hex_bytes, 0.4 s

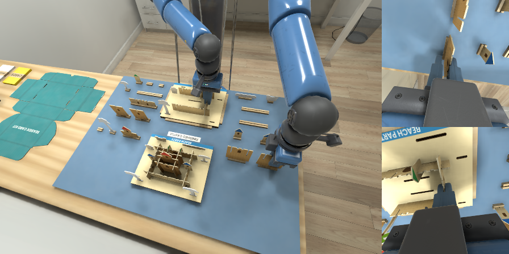R 16 533 449, 0 100 0, 96 0 -27, 2. L 199 514 190, 0 100 0, 27 0 96, 15. Base. Camera 1421, -8 85 52, 100 9 0

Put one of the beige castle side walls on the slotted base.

83080180A7FC822802FFF800800800800800800D86804803800
